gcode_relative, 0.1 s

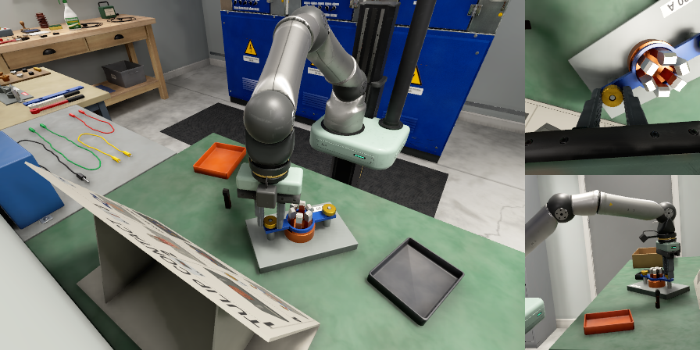R 686 113 77, 0 0 -100, -43 90 0, 27. Camera 993 332 486, -63 -48 -62, -59 80 -2

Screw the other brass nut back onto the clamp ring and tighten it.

G91 G1 X0.0 Y0.0 Z0.0 A0.0 B0.0 C-12.9 S0.0
